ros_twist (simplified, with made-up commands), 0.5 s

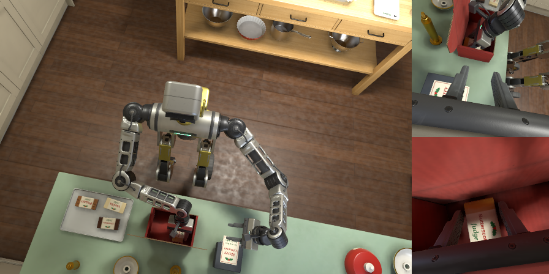R 522 46 22, 53 -3 -85, -5 -100 0, 61. L 481 257 243, -3 -70 -71, -100 4 0, 40. Base. Camera 561 74 1428, -37 2 -93, -13 99 8

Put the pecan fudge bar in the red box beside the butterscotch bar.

right_twist: {linear: {x: -0.011, y: -0.001, z: 0.115}, angular: {x: 0.00, y: 0.00, z: 0.00}}
right_gripper: {position: 0.061}
left_twist: {linear: {x: 0.000, y: 0.000, z: 0.000}, angular: {x: 0.00, y: 0.00, z: 0.00}}
left_gripper: {position: 0.040}
cmd_vel: {linear: {x: 0.000, y: 0.000}, angular: {z: 0.000}}
